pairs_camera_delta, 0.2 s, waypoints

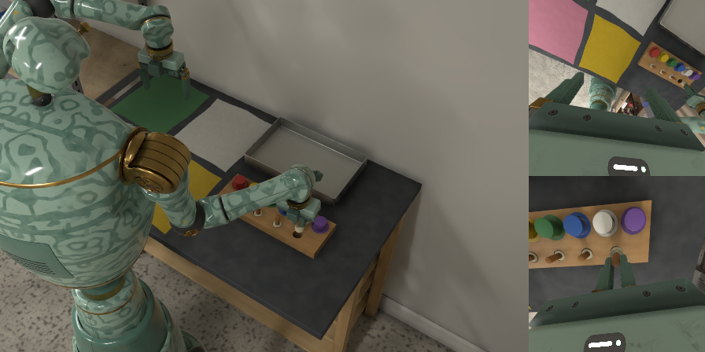R 98 128 1646, 7 54 84, 90 32 -28, 13. L -264 -234 1579, 0 67 75, 94 26 -24, 110. Base. Camera 1413, 0 -66 -75

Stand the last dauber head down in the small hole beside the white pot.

R: position x=-3 y=+8 z=+10 rotation rx=+0.0 ry=+0.1 rz=+0.0 grip=-6 | L: position x=+0 y=+0 z=-1 | base forward=+0 left=+0 turn_left=+0.0
